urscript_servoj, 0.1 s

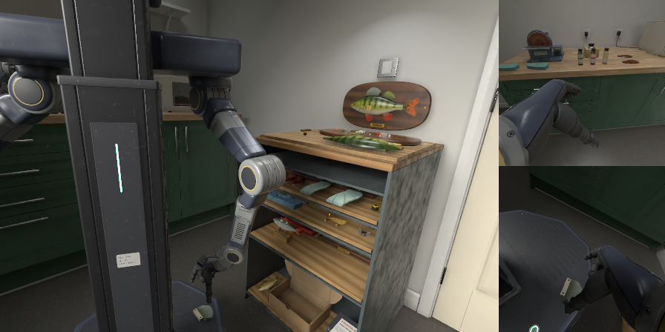R joints -25 -50 3 68 -37 25 43, 42 -169 358, -10 23 -97, 91 42 0, 72, tips 15 -12 123, 15 105 123, 7 43 74, -10 40 66, -22 39 60. L joints 81 54 -34 135 61 -98 62, 399 319 962, 51 -39 -76, -77 -61 -21, 96, tips 15 12 123, 21 -106 124, 4 -106 125, -13 -107 122, -28 -104 102. Torso joints 391. Base. Camera -683 -112 1010, 92 -28 -26, -28 -96 4
servoj([-0.4363, -0.8686, 0.0525, 1.1805, -0.6473, 0.4327, 0.7586]) # right
rq_move(65) # right
set_thumb([0.015, -0.012, 0.123]) # right
set_index([0.015, 0.105, 0.123]) # right
set_middle([0.007, 0.043, 0.074]) # right
set_ring([-0.010, 0.040, 0.066]) # right
set_little([-0.022, 0.039, 0.060]) # right
servoj([1.4180, 0.9392, -0.5856, 2.3545, 1.0685, -1.7120, 1.0815]) # left
rq_move(0) # left
set_thumb([0.015, 0.012, 0.123]) # left
set_index([0.021, -0.106, 0.124]) # left
set_middle([0.004, -0.106, 0.125]) # left
set_ring([-0.013, -0.107, 0.122]) # left
set_little([-0.028, -0.104, 0.102]) # left
set_torso([0.391])
set_base([0.000, 0.000, 0.0000])

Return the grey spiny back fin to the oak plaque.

servoj([-0.4793, -0.8598, 0.0476, 1.1799, -0.6652, 0.4208, 0.7577]) # right
rq_move(109) # right
set_thumb([0.015, 0.000, 0.124]) # right
set_index([0.015, 0.086, 0.120]) # right
set_base([0.000, 0.000, 0.0003])
